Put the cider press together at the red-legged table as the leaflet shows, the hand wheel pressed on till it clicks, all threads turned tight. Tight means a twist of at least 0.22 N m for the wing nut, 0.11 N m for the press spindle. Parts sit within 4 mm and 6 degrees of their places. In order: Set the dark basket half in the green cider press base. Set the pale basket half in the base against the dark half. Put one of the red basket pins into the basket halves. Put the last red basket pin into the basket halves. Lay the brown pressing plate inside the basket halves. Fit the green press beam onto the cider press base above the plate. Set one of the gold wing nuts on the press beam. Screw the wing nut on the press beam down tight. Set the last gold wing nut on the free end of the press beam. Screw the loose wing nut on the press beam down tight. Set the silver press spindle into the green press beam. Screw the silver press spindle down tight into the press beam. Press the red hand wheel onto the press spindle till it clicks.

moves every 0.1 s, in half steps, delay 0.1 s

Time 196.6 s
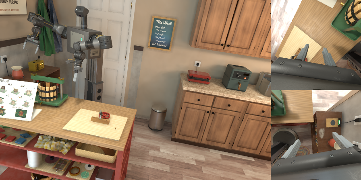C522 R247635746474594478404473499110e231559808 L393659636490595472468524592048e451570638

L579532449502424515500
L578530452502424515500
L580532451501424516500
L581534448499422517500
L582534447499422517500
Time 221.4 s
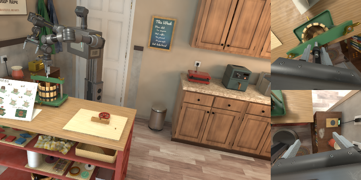C522 R247635746474594478404473499110e232559808 L323660668500600500424499565033e376568648

L500498500500380500500e500502500
L501500502502378499500e499494503
L500498500500380500500
L500500500500380500500e498498501
L502502499500380500500e498500501
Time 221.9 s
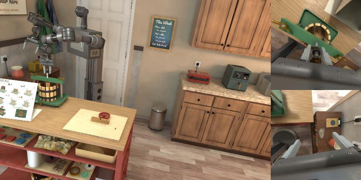C522 R247635746474594478404473499110e232559808 L323660668500600500405500469033e376567648

L500500500502380499500
L501500502502378499500e500500500
L500500500500378500500e500498500
L500498500500378500500e500500500
L503500501500380500500e498494504
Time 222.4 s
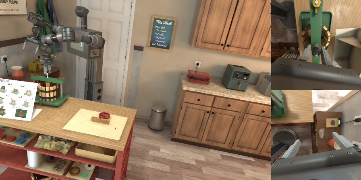C522 R247635746474594478404473499110e232559808 L323660668500600500477500403033e376567648

L500500500500380500500
L500500500500408500500
L500500500502452499500
hold
L502500499500498500467
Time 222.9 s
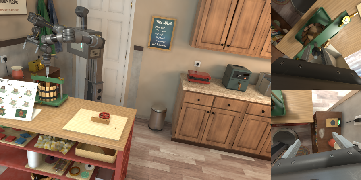C522 R247635746474594478404473499110e232559808 L323660668500600500547500412033e376568648

hold
L501500502
hold
hold
L500500500500528500500
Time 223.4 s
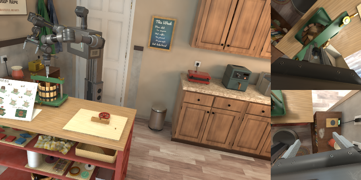C522 R247635746474594478404473499110e232559808 L323660668500600500547500412023e376568648

L500500500500572500500e497482507
L500500500500608500500
L500500500500620500500
L500500500500622500500e495476510
L501500502500622500500
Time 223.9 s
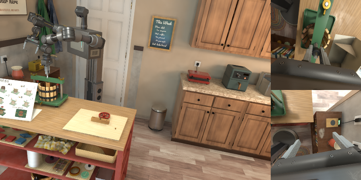C522 R247635746474594478404473499110e232559808 L323660668500600500479500402023e375565649

L501500502500622500500
L501500502500620500500e494476513
L501500502500620500500
L502500503500622500500
L502500503500622500500
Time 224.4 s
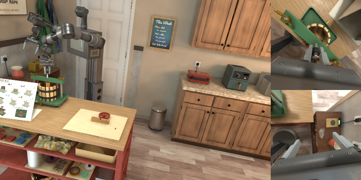C522 R247635746474594478404473499110e232559808 L322661668500600500405500468023e374559652

L502500503500620500500e492472517
L502500503500620500500e495484510
L503500505500622500500
L505500504500622500500e500498500
L505500504500622500500e502504496
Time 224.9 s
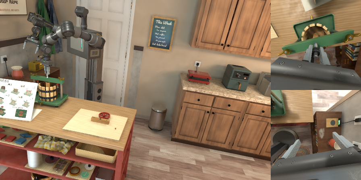C522 R247635746474594478404473499110e232559808 L322661668500600500423500564023e372555655

L505500504500622500500
L504500502501620502500e502504496
L506500501501622502500
L506500501500622500500e502504496
L506500501500622500500
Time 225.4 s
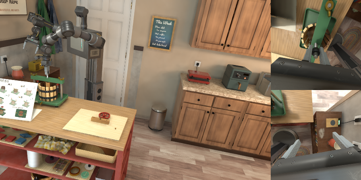C522 R247635746474594478404473499110e232559808 L322661668500600500515500599023e372555655

L506500501500620500500e504506495
L506500501500622500500
L504500500500622500500e502500499
L504500500500620500500e502504496
L504500500500620500500
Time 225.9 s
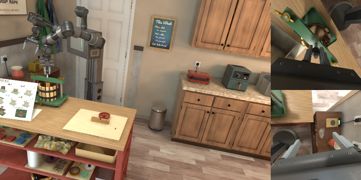C522 R247635746474594478404473499110e232559808 L322662668500600500592500538023e372555655

L503500498500620500500
L503500498500622500500
L503500498500592500500
L502500499500548500500
hold
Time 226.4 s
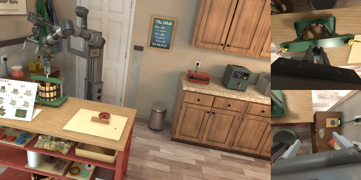C522 R247635746474594478404473499110e232559808 L323662668500600500587500451023e371553657

hold
hold
L502500499500500500510
hold
hold
hold
